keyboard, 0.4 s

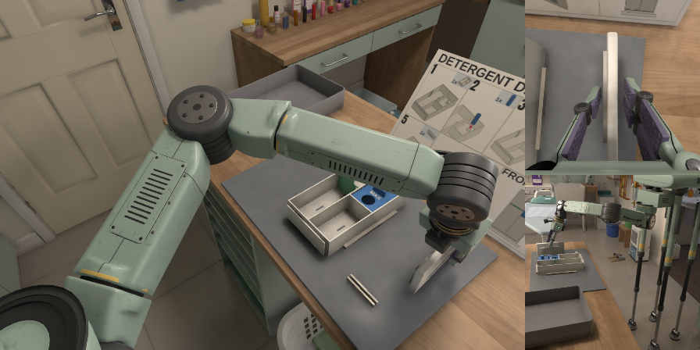R 298 547 341, 30 92 24, 62 0 -79, 32. Camera 1429, -6 70 71, 100 8 0

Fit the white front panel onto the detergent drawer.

> r1 x32
